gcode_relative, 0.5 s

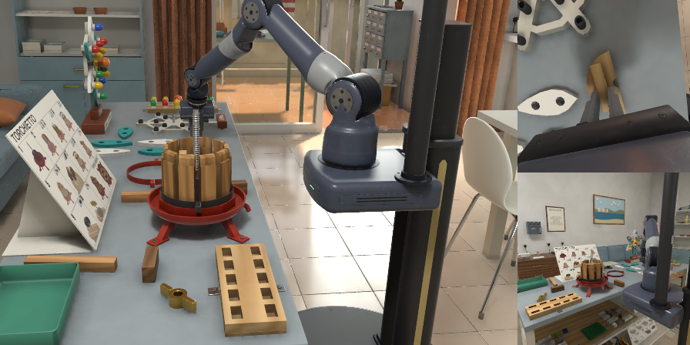R 456 -485 36, 3 -29 -96, -100 -9 0, 17. Base. Camera 493 1378 587, -13 -93 -35, -99 13 2

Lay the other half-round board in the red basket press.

G91 G1 X-3.1 Y40.0 Z77.4 A0.1 B0.0 C-12.9 S1.2
